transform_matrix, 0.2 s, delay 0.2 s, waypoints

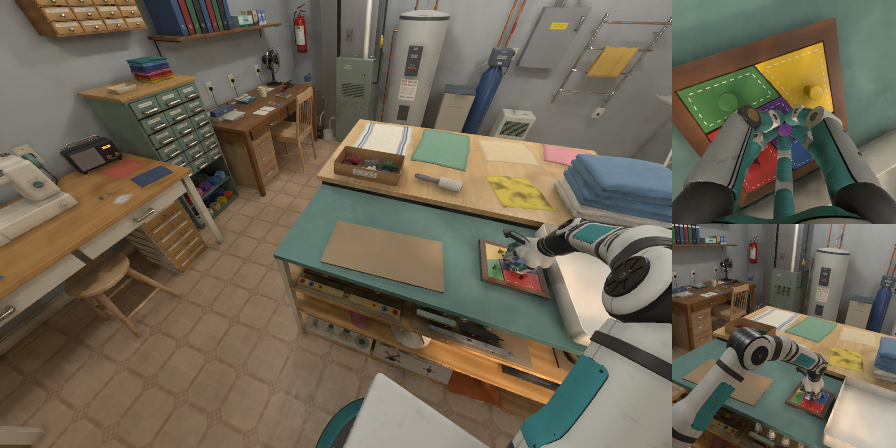R 748 -47 38, 30 17 -94, 50 -87 0, 13, tips 0 -13 146, 13 -4 147, 9 13 147, -9 13 147, -13 -4 146. Base. Camera 11 230 702, 59 38 -71, 54 -84 0
matrix: 0.813 0.500 0.298 0.748 0.472 -0.866 0.167 -0.047 0.342 0.005 -0.940 0.038; gripper: 0.013; thumb: 0.000 -0.013 0.146; index: 0.013 -0.004 0.147; middle: 0.009 0.013 0.147; ring: -0.009 0.013 0.147; little: -0.013 -0.004 0.146
base: 0.000 0.000 0.000

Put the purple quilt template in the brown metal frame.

matrix: 0.814 0.492 0.309 0.748 0.461 -0.871 0.171 -0.047 0.353 0.003 -0.936 0.039; gripper: 0.019; thumb: 0.000 -0.017 0.145; index: 0.017 -0.005 0.146; middle: 0.011 0.016 0.146; ring: -0.011 0.015 0.146; little: -0.017 -0.005 0.146
